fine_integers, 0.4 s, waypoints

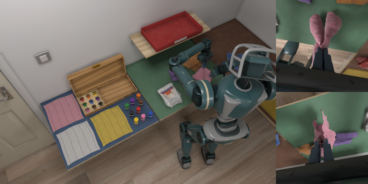R 337 -21 186, 37 14 -92, -33 94 0, 9. L 428 11 186, -28 -9 -96, 32 -95 -1, 2. Base. Camera -598 735 1570, 53 -10 -84, -17 -99 2
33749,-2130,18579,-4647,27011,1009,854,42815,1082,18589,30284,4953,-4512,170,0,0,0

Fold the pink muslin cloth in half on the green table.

33789,-2140,23487,-4642,27013,995,438,42824,1076,23382,30248,5085,-4514,0,-9,8,1
